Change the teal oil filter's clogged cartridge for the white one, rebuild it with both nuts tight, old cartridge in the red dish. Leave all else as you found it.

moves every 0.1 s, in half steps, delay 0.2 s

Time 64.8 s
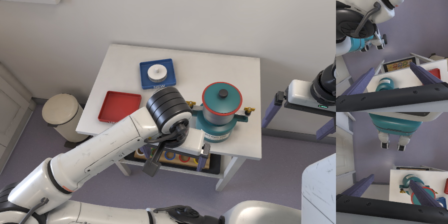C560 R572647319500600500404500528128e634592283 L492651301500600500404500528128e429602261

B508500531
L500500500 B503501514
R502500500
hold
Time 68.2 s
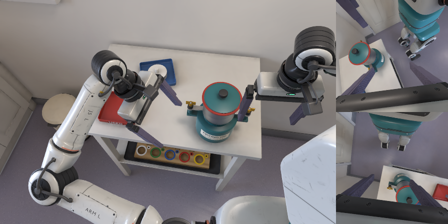C560 R557647327500600500401500511128e626592300 L491656331543590492460511409128e423636286

L514494532494470524500e532452536
L508492530496472526500e530452528
L502488528498472526500e530448522
L498486526502472524500e528450514
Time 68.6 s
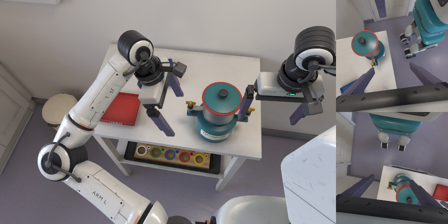C560 R557647327500600500401500511128e626592300 L495655338530595492478498403128e430626296

L496486522504474520500e524456508
L492486520504476518500e522462506
L492486518504480516500e518466502
L492488514504484514500e516472502
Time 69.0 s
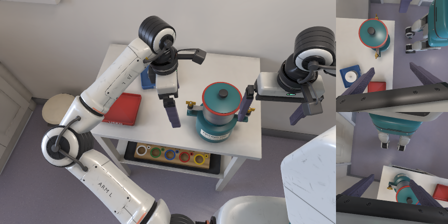C560 R557647327500600500401500511128e626593300 L495652344511599496503496400128e437616300

L494490510504488510500e510480500
L496494506502492506500
L498498502
hold
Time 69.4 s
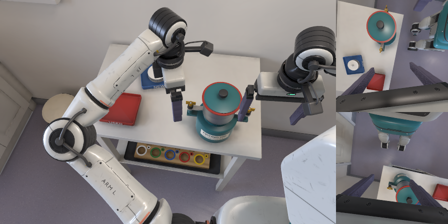C560 R557647327500600500401500511128e626592300 L493650347502600499515499401128e440609301

hold
R502504512500516500460 L512510508502500500460e506492500
R502508528500534500460 L526524520502500500460e516486506
R503514548500558500460 L544540534500502500460e530492524
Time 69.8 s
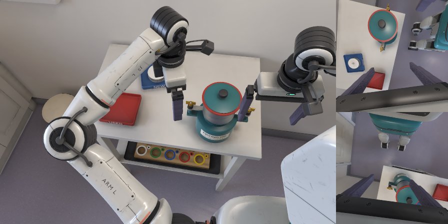C560 R557647327500600500401500512128e626592300 L493649348500600500518500402128e441609301

R503518564500578500500 L556550545e540500538
R503526570500586500460 L552550545500500500460
R503532566502588500460 L542540534502500498460
R503542556502588500460 L524522518502500498460
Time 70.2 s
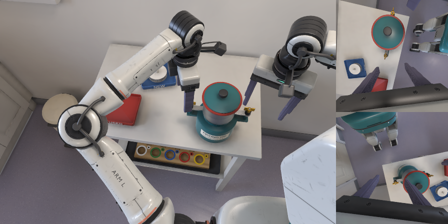C560 R558650339500600499418500558088e622593301 L503659356499600499517500401086e447607306

R502548544502582500460 L508506506502500500470
R502544530502564500460e488508506 L502500502
R500530518502544500500e492502502
R500514510502522500500e498500502
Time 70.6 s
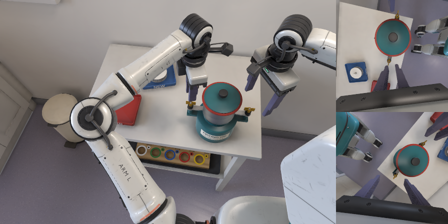C560 R558660350500600500469501595088e618596304 L508663359500600500517500401024e452608310

hold
R500500500500500500460
R500500500500500500464
hold
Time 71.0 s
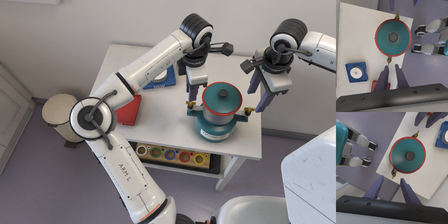C560 R559663352500600500483500599049e616597304 L508663359500600501517501401024e452608310

hold
R502518506 L502520508
R504538512 L502540514
R504558514498500502500 L502558518500502500500
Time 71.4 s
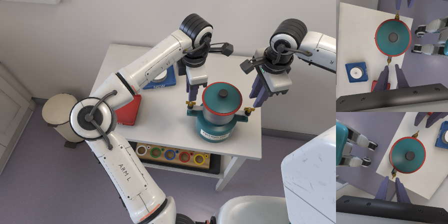C560 R559663352500600500483500599024e616597304 L508663359500600501517501401024e452608310

R502564512500502502500 L504566516
R502560506 L502560510
R500550502500500500500 L500548504
R500536500 L500536500
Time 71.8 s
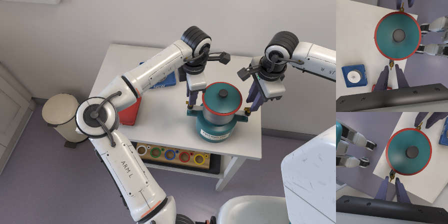C560 R559676355500600500484500599024e618602307 L508676363500600500516500401024e452613313

R500522500 L500524498
R500510500 L500510500
hold
hold
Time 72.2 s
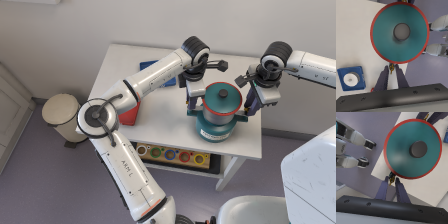C560 R559683355500600500484500599024e618605309 L508683363500600501516501401024e451616314

R500498500500500500476 L500500500498500500476
hold
hold
hold
hold
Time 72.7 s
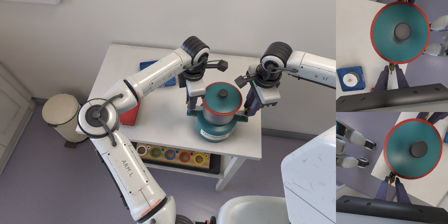C560 R559683355500600500484500599024e618605309 L508683363500600500516500401024e452617314

hold
hold
hold
R500500500500454500500e500504500 L500500500500454500500e500490496
R500500500500408500500 L500500500500408500500
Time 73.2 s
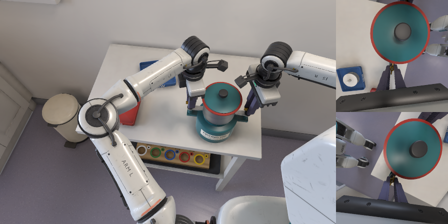C560 R559683355500600500484500599014e618605309 L508683363500600500516500401014e452617314

R500500500500392500500 L500500500500392500500
R500500500500392500500 L500500500500392500500
R500500500500390500500e508516506 L500500500500390500500e502484494
R500500500500398500516 L500500500500398500516
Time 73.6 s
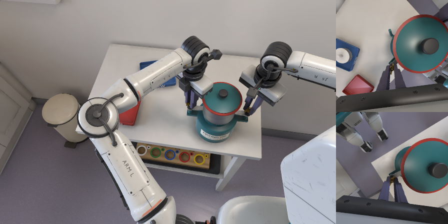C560 R559683355500600500427500568014e619608310 L508683363500600500573500431014e452615313

R500500500500438500500 L500500500500438500500
R500500500500478500500 L500500500500478500500
hold
hold
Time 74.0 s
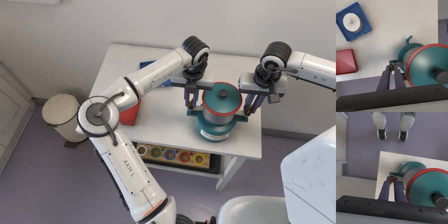C560 R559683355500600500402500518014e620611311 L508683363500600500598500482014e453612313

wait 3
R502500496 L498500502
R504500480 L496500520
R506500464 L494500536
R516500466 L486500534
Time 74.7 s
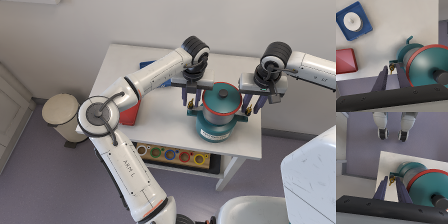C560 R559683355500600500401500516030e621611311 L508683363500600500599500484030e453612313

R526500478 L476500522
R532500492 L466500508
R534500504 L464500496
R530500522 L470500478
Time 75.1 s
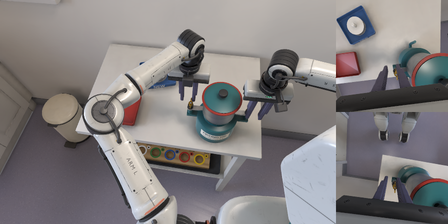C560 R563683348500600500401500516030e627609310 L505683370500600500599500483030e454613315

R522500536 L478500464
R510500544e484506506 L488500456e470494474
R499500546e474506508 L501500452e478492478
R484500536 L516500464e492494490
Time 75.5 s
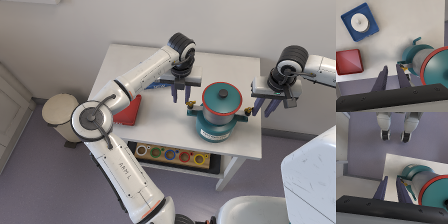C560 R569683352500600500401500516030e630611309 L499683366500600501599500484030e448614310

R472500524 L528500476
R466500508 L534500490
R466500494 L536500504
R470500478 L530500522
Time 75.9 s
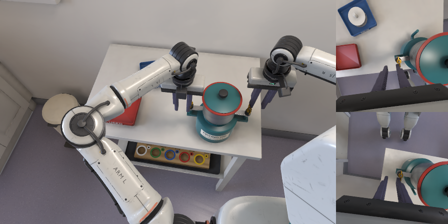C560 R566683360500600499401500516029e623612312 L501683358500600501599500484029e446613308

R478500464 L520500538
R489500454 L509500546
R501500452 L499500546
R516498464 L484500534
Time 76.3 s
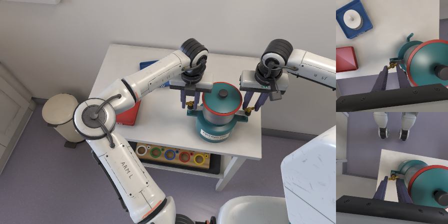C560 R561683357500600500401500516029e621611312 L507683361500600500599500484030e452612312

R528500478 L472500524
R534500492 L466500510
R536500504 L464500496
R530500522e512502498 L470500478
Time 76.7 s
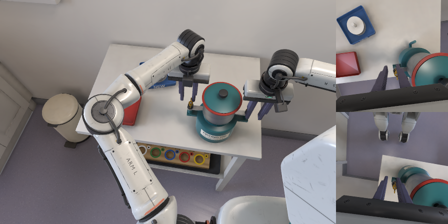C560 R562683348500600501401500516030e627609310 L505683370500600500599500483030e454613315

R520500538e498504502 L478500462
R509500546e484508506 L491500454
R501500548 L501500454
R484500536 L514500464e492490488
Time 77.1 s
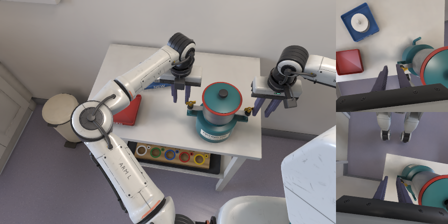C560 R568683352500600500401500515030e630610309 L499683366500600501599500484030e448614310

R472500522 L526498478
R466500508 L534498490
R466500496 L538500504
R470500478 L532500522
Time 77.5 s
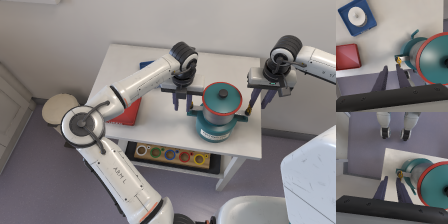C560 R566683360500600499401500516029e623612311 L501683358500600501599500484029e446612308

R476500466 L522500534
R488500474 L512500526
R496500488
hold
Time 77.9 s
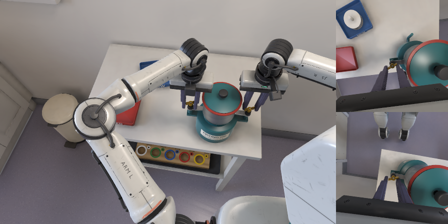C560 R560683356500600500401500516029e620611312 L508683362500600500599500484030e452612312

hold
hold
hold
R502500482 L498500520
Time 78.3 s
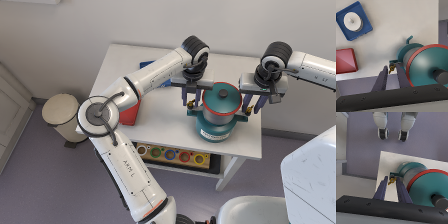C560 R559683355500600500401500516030e621611311 L508683363500600500599500484030e453612313

R506500464 L494498538
R516498466 L484500536
R526500476 L474500522
R532500490 L468500508
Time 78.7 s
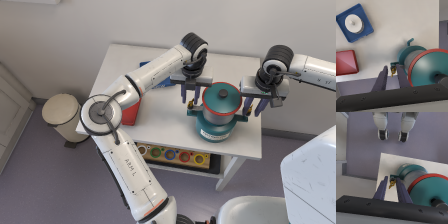C560 R560683351500600500401500516030e623610311 L508683367500600500599500484030e454612314

R536500504 L464500496
R530500524 L470500478
R520500538 L478500462
R510500544e484506506 L490500456
